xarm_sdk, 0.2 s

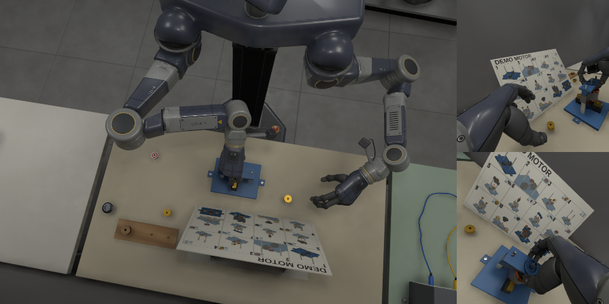R 379 13 992, -1 2 -100, 100 1 -1, 32, tips 15 22 124, 24 69 126, 6 69 125, -10 43 56, -22 42 50. L 397 286 1012, 6 -62 -78, -89 33 -32, 72, tips 15 -3 125, 23 -90 125, 6 -90 126, -10 -41 66, -21 -39 60. Base. Camera 603 33 2010, -27 -6 -96, -18 98 -1
right.set_servo_cartesian([379.2, 12.8, 992.3, -179.7, -0.9, 90.5])
right.set_gripper_position(285)
right.move_thumb(15.2, 22.0, 124.2)
right.move_index(24.0, 69.2, 125.7)
right.move_middle(6.0, 69.2, 125.2)
right.move_ring(-10.0, 43.2, 55.8)
right.move_little(-22.0, 41.9, 50.5)
left.set_servo_cartesian([397.2, 286.0, 1011.7, -157.5, -32.2, -122.8])
left.set_gripper_position(640)
left.move_thumb(15.0, -2.9, 124.7)
left.move_index(23.4, -90.4, 125.5)
left.move_middle(6.5, -90.1, 125.6)
left.move_ring(-10.0, -40.5, 65.9)
left.move_little(-21.1, -38.7, 59.9)
base.move(0.0, 0.0, 0.0)

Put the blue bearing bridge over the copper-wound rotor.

right.set_servo_cartesian([379.2, 12.9, 992.4, -179.7, -0.9, 90.5])
right.set_gripper_position(164)
right.move_thumb(15.7, 26.5, 123.2)
right.move_index(23.5, 67.2, 125.2)
right.move_middle(6.0, 67.2, 124.7)
right.move_ring(-10.1, 43.0, 55.7)
right.move_little(-21.7, 42.0, 50.4)
left.set_servo_cartesian([397.2, 286.2, 1011.7, -157.5, -32.2, -122.8])
left.move_thumb(14.9, -2.3, 124.7)
left.move_middle(6.5, -90.0, 125.5)
left.move_ring(-10.1, -40.6, 65.6)
left.move_little(-20.9, -38.6, 59.9)
base.move(0.0, -0.1, 0.0)
